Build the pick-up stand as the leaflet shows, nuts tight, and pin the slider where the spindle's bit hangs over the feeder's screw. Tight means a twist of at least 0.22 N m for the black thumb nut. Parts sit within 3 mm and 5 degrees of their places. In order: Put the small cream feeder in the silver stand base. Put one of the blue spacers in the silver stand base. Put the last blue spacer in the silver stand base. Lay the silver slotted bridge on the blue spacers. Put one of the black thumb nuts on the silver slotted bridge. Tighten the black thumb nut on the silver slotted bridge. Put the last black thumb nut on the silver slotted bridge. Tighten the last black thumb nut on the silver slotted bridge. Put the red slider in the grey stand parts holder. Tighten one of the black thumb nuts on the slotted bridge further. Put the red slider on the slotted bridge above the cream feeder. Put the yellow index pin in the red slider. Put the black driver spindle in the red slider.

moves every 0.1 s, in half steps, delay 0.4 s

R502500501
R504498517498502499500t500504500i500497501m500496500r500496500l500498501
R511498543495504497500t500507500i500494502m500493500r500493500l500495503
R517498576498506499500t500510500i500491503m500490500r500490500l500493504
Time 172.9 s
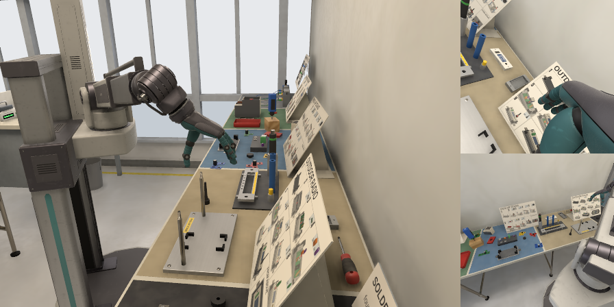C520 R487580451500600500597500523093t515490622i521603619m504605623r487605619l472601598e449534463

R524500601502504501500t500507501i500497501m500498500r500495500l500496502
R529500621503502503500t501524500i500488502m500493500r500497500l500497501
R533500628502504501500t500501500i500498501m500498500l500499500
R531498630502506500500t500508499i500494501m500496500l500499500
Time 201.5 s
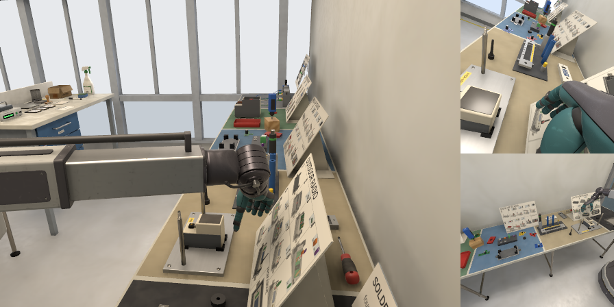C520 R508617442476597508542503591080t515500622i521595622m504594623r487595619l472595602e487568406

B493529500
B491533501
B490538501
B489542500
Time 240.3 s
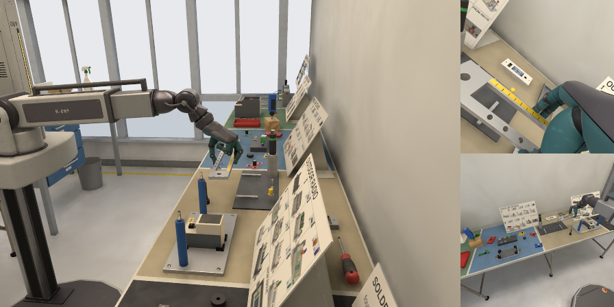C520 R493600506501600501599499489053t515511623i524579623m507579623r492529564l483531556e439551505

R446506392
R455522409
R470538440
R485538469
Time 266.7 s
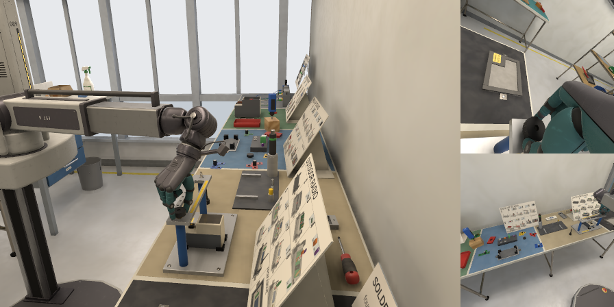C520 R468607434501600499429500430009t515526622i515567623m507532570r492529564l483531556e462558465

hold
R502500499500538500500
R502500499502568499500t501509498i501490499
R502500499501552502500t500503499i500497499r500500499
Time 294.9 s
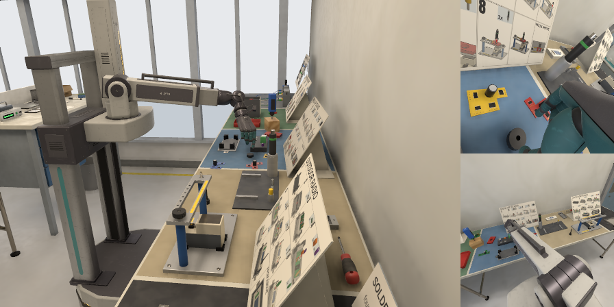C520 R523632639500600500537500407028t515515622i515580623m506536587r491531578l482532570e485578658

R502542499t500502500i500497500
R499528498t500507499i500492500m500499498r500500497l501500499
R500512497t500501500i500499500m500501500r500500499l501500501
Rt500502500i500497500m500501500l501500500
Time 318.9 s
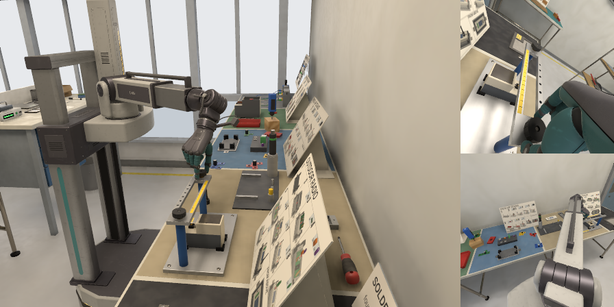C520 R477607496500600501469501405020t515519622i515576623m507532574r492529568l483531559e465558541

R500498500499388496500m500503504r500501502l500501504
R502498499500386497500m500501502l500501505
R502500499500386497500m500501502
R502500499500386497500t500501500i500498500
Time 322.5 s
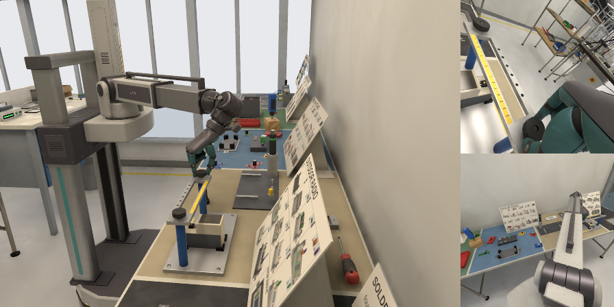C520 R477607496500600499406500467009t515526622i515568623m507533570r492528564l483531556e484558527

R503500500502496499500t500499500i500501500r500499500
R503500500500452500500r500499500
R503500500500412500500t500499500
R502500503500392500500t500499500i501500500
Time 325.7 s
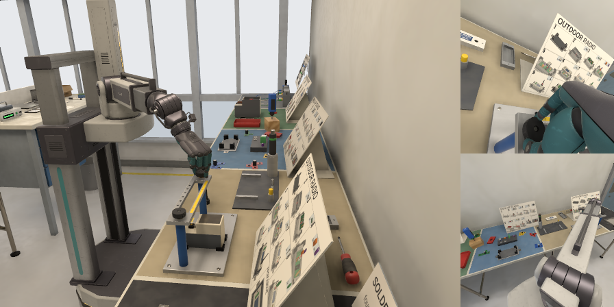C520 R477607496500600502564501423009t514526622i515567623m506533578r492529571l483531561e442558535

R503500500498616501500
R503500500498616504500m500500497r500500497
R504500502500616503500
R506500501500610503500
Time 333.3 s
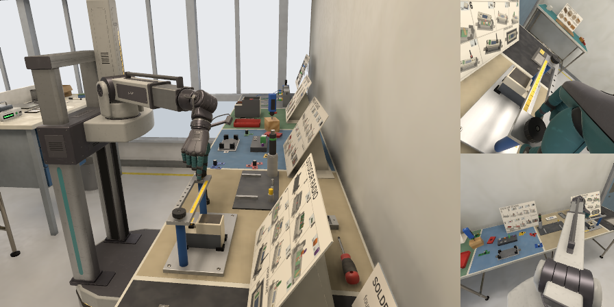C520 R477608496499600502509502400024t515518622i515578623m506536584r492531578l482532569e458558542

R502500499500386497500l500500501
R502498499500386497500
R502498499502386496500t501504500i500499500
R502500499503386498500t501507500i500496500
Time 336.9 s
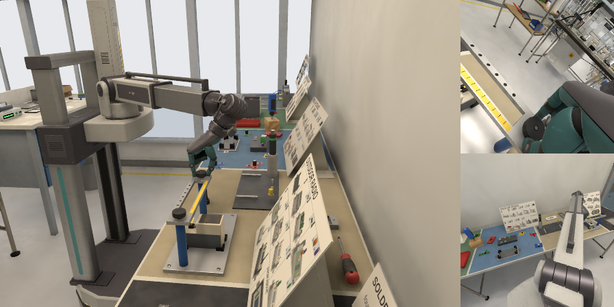C520 R477608496500600500401500489011t515526622i515570623m507533570r492529565l483531557e487558521

R503500500500430500500t500493500i500508500m500502505r499500503l500500502
R503500500500400500500i500506500m500501510r499499506l500500505
R501500502499388498500t500496500i500503500m500500509r499501509l500500510
R500498500499386498500m500502509l500500506
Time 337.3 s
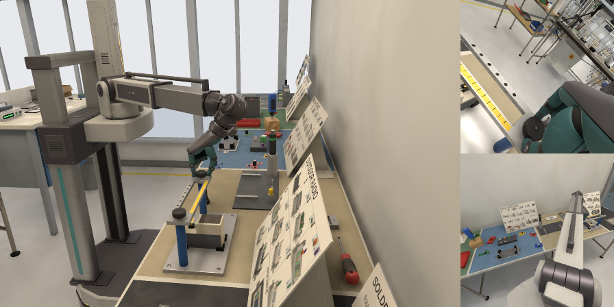C520 R477608496500600500402500482013t515524622i515572623m507533570r493529565l483531557e486558523

R500498500497386500500m499502507r500502505l500500506
R501500502497386500500m500501503l500500504
R501500502499386498500m500501503r500501502
R500500500500386497500m500501502r500501502l500501502
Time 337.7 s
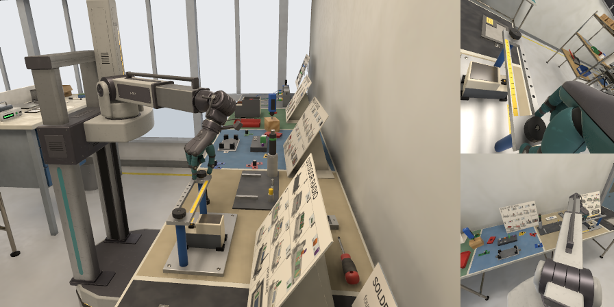C520 R477608496500600501442501419023t515518622i515578623m507534581r491529574l483531565e473558538

R500498500500388497500t500501500l500501502
R500498500498388497500
R500498500499386496500
R500500500500386497500
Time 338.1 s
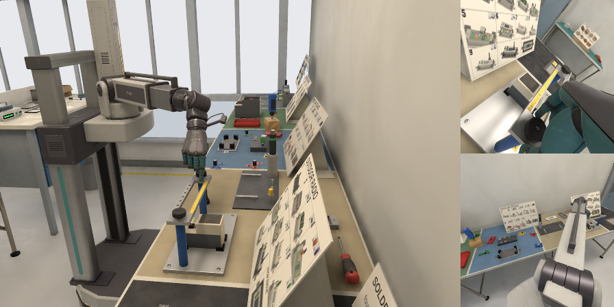C520 R477608496499600501529502404024t515517622i515578623m506536586r492531578l482532569e453558542

R502498499500386497500
R502498499502388496500t500503500i500499500
R502498499503386498500t500507500i500495500
R502500499502410499500t500509500i500492500
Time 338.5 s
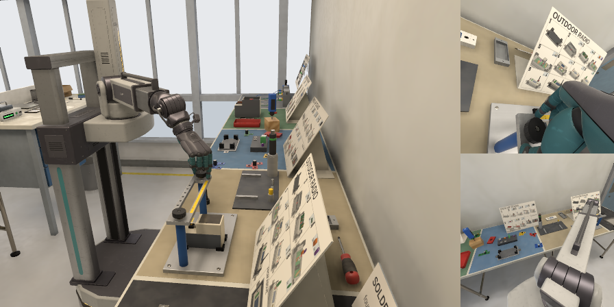C520 R477608497498600500585501447024t515518622i515578623m506536587r492531578l482532570e439558530

R502500499502454499500t500511500i500490500
Rt499499499i500492499
R503500500502498499500i501493499
Rt499510497i501490499m500500499r500500498
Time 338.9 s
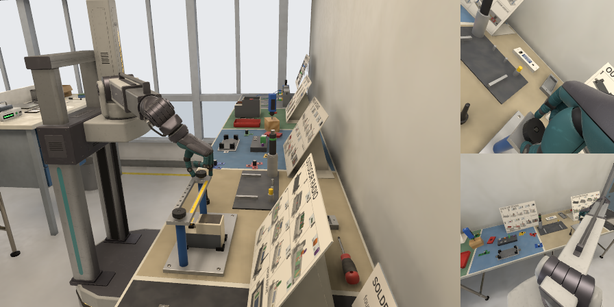C520 R477608496500600499598501520016t516523622i515573623m506536587r492531578l482532570e440558510

Rt501521494i502484497m500498496r500499496l501500497
R502500499501520502500t500515496i501490498l502499496
R503500500501556502500t500514497i501489498m500498496r500499496
R503500500500582500500t501513497m500498496r500499496l501499496
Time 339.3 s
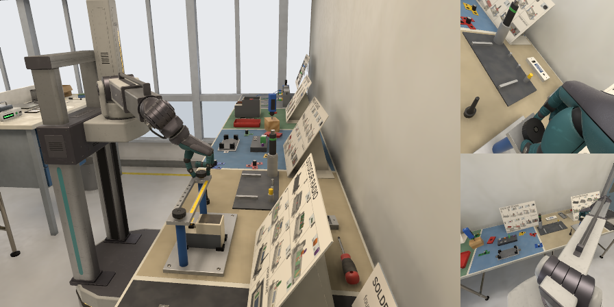C520 R477608496500600500597500525013t516523622i515567623m506536587r492531578l482532570e440558508

R503500500500590500500t502515496i501488498m500498496r500499496l501499496
R503500500498592501500t504517495i502485497m500499496r500499496l501499496
R503500500498592501500t504519494i502483496m500499496r500499496l501500496
R501500502497592500500t505522493i503481495m500499496r500499496
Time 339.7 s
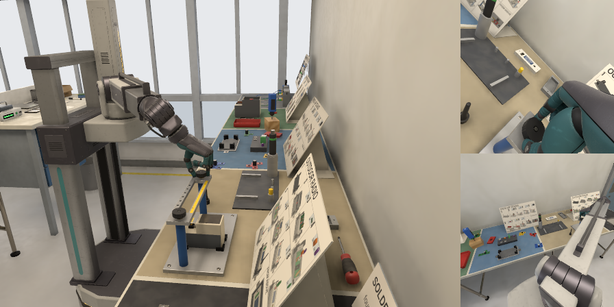C520 R477608496500600501599500483010t514525622i515567623m506533581r492530573l483531564e438558517

R501500502497592500500t506524492i503478494m500499496r500499496
R503500500497586502500t507526491i504476493m500499496r500499496l500500498
R503498500497574502500t509525491m500500496r500500496
R501498502498564501500l500501499
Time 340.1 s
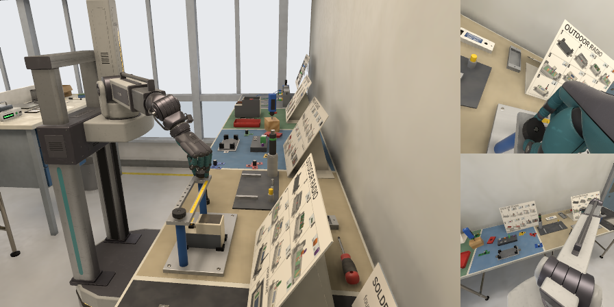C520 R477608496500600501573501432009t513526622i515567623m507532577r492529569l484530560e441558533

R501500502500562503500t512525491m500501497r500500497
R501500502500554503500
R501500502500490500500
Rt515525491r499501498
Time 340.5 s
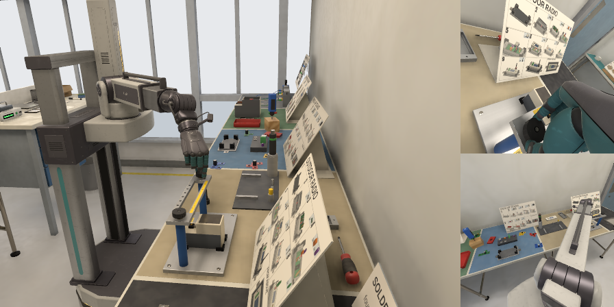C520 R477608496501600500528500404007t510527622i517566623m507532572r492529566l483530557e450559541

hold
hold
hold
R504498502t508519494i501482496
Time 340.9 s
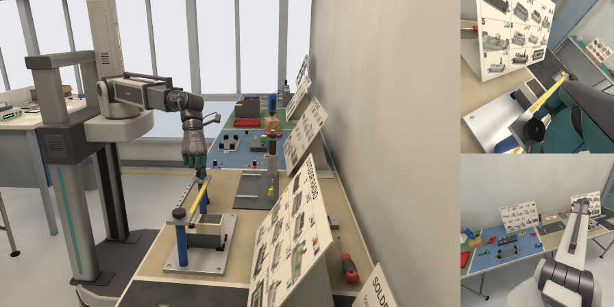C520 R477608496501600500522500402008t513527622i517567623m507533570r492529565l483531557e451559542

R504492502t503507499i500494499r500500499l501500500
R504472502t500499500i501500500r500499500l501500500
R505450507500500500500i501500500r500499500l500500501
R513448528500492500500t499500499i500501500r500501500l500500501
R522466555500482500500t500496500i499504500m500501506r500500503l499500504
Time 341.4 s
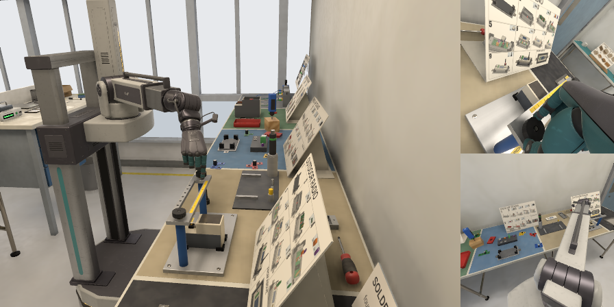C520 R477608496501600500522500402009t513526622i516567623m507533570r492529565l483531556e451558542

R534490589500472500500t501493500i499508500m500502509r500500505l499501505
R543504612500466500500t501491500i498511500r499501508l500500505
R552514625501460502500i499508500m500500508r499502507l500501508
R556518627501458502500m500501506r499502507
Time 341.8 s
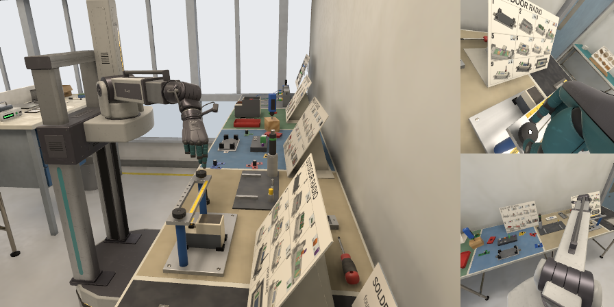C520 R479599502501600500528500404011t513525622i517569623m507533571r492529566l483531558e451551547

R558518626502458499500t501499500m500501505r500501503
R559518625502458499500m500501503r500501502l500501502
R563518622502458499500m500501503l500500504
R564520621503458500500
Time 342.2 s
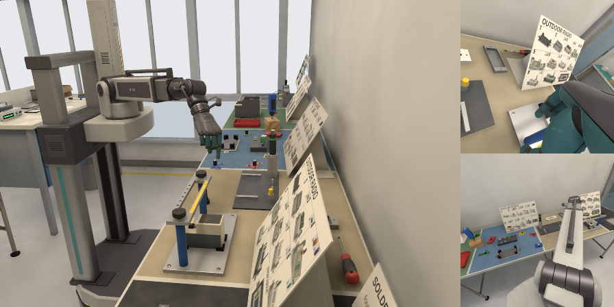C520 R490601530500600500556500417026t514516622i515579623m507535583r491531576l482532567e453553565

R566520623503458500500l500500502
R567518622502460499500
R564516621502460499500
R559518625503460500500
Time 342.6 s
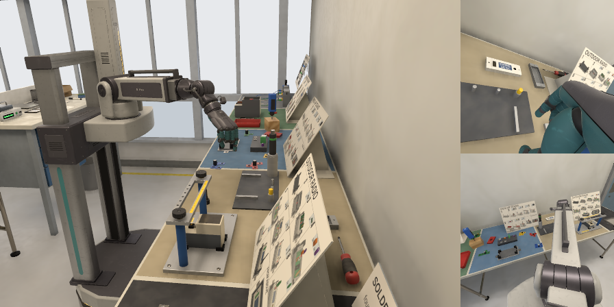C520 R502604552500600500575500434027t515516622i516579623m507536586r491531578l482532570e458556582

R553518629503460500500
R547518631502458499500
R542518632503458498500
R537518631504460499500
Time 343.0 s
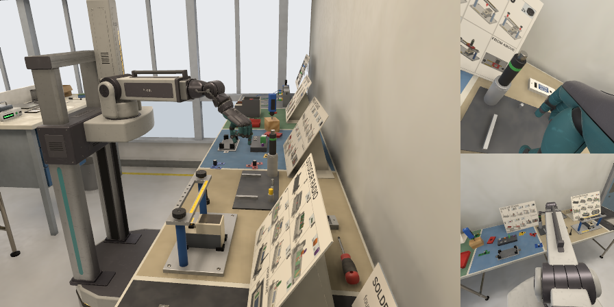C520 R515607578500600499591500459027t515516622i516579623m507536586r491531578l482532570e465558597

R534518633503460500500
R532518634503458500500
R534520633502458499500
R535520632502458499500
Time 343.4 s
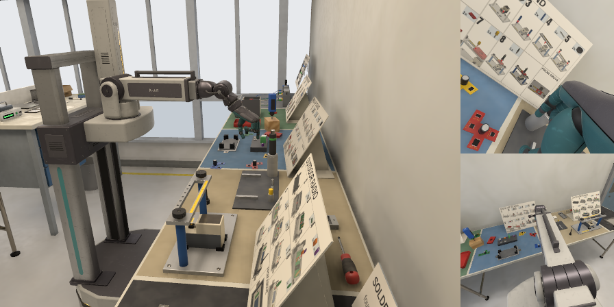C520 R523611606500600500599500487027t515516622i516579623m507536586r491531578l482532570e471561612

R540518631503458500500
R544518631503458500500
R547518628503458500500
R549518630503458500500
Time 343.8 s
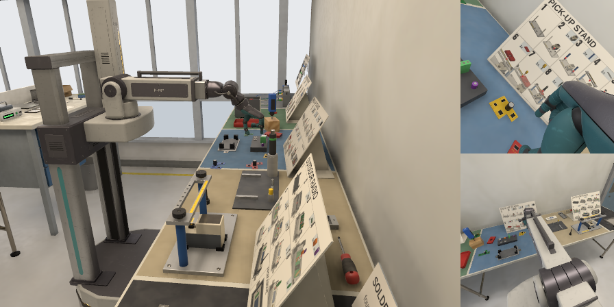C520 R531615637500600499598500520027t515516622i516579623m507536586r491531578l482532570e478564628

R550518629503458500500
R550518629502460499500
R552518628502460499500
R552520628503458500500
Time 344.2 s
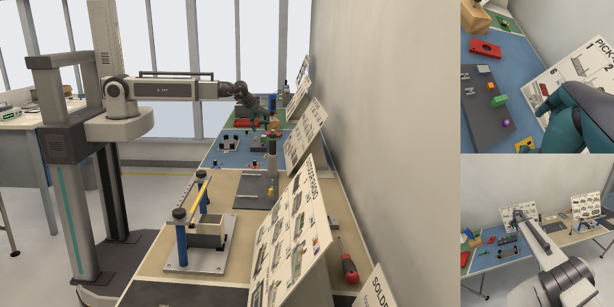C520 R539618661499600499589501545027t515516622i516579623m507536586r491531578l482532570e492567644

R551520626503458500500
R551518626504460499500
R550520629504460499500
R547524621502462499500
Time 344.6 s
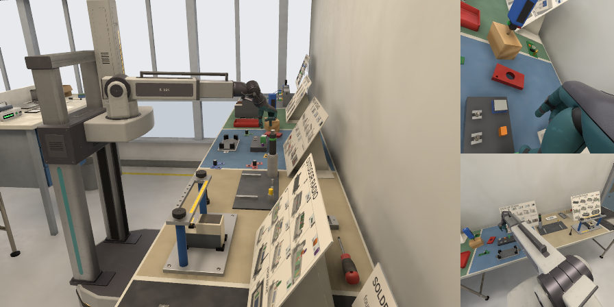C520 R550622689500600499572501569027t515516622i516579623m507536586r491531578l482532570e508570662

R539532595502468499500
R527538562502478499500
R514528530
hold
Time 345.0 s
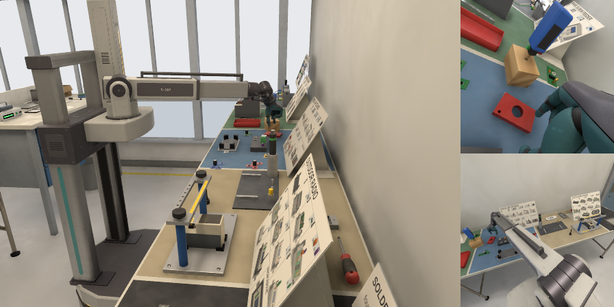C520 R559626715500600499549501587027t515516622i516579623m507536586r491531578l482532570e525574682

hold
R500500497
hold
hold
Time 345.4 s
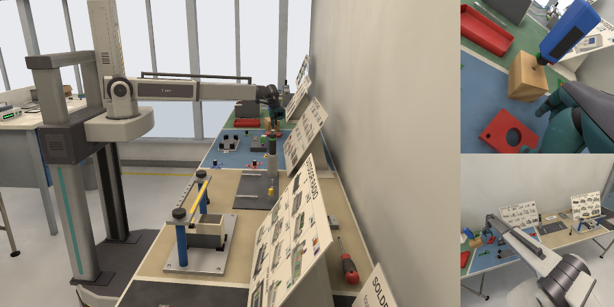C520 R563631724500600500541500591027t515516622i515579623m507536586r491531578l482532570e531579689

R500498497
R499498496
hold
hold
R500500497
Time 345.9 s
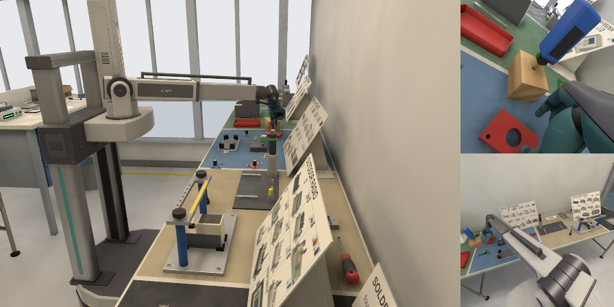C520 R563632724500600500541500591027t515516622i515579623m507536586r491531578l482532570e531579688

hold
Ri500501500
Rt500495501i501506500m499505509
Rt500486502i504515499m498519526
Rt500479501i505520497m499547535
Rt500480499i506517496m501556525
Ri505510497
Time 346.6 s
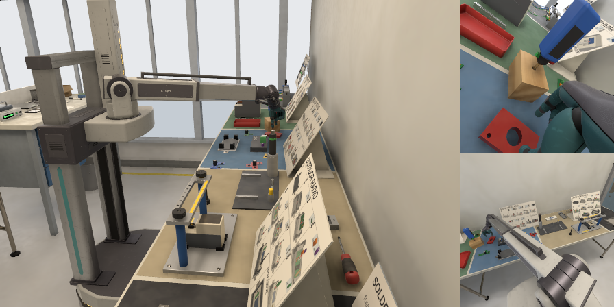C520 R563632723500600500541500591029t515515622i516581623m506537589r491531578l482532570e531579688

Rm501526500
hold
hold
R496518498501498502500t500503500i500497501m500495500
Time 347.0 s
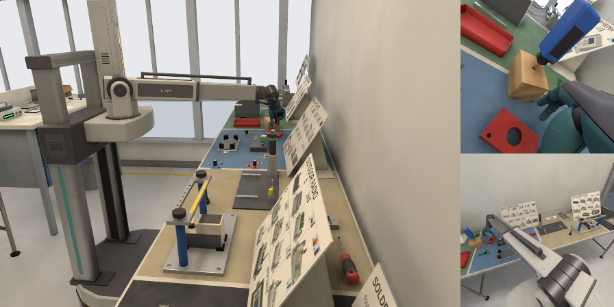C520 R563632723500600500541500591090t515492622i523602619m506593624r491531578l482532570e531579688

R492538499t500506500i500494502m500491500
R492554499t500509500i500491503m500490500
R493556497500498500500t500510500i500490503m500496500
R498544497t500504500i500496501m500495500
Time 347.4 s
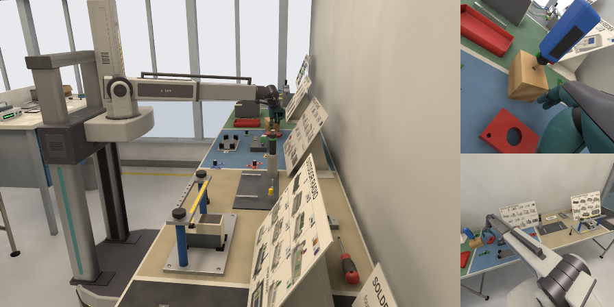C520 R562633723500600500540500592093t515491622i524603619m506603623r491531578l482532570e531580688

R499528498t500504500i500496501
R500512500i500499500m500499500
Rt500510500i500495501m500496500r500499497l501500499
R500500497t500501500i500499500m500499500r500500499l500500501
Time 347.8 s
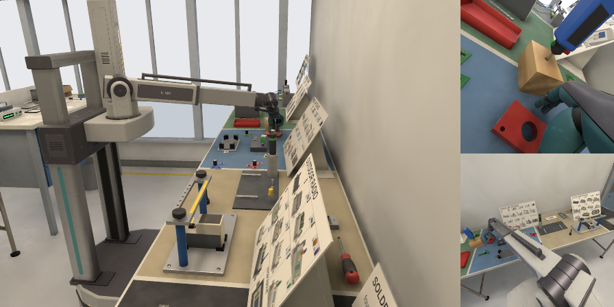C520 R561644723500600500539500592077t515501622i524592622m506594623r491531578l482532570e530589688

Rt500502500i500497500m500496500r500500501
Rt500502500i500497500m500495500r500500501
Ri500495500
Rt500503500i500494500m500495500
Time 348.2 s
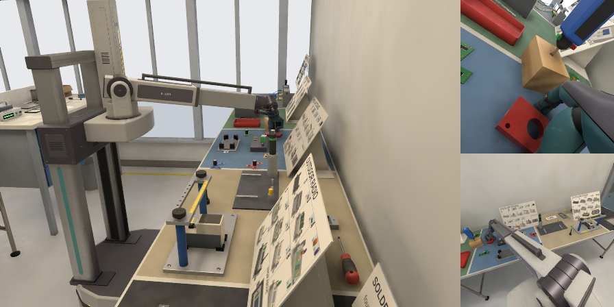C520 R561645723500600500539500592067t515507622i524589623m506590623r491531577l482532569e530591688

Rt500503500i500494500m500495500
Ri500494500m500495500
Rt500503500i500501500m500495500
Rt500499500i500501500m500498500
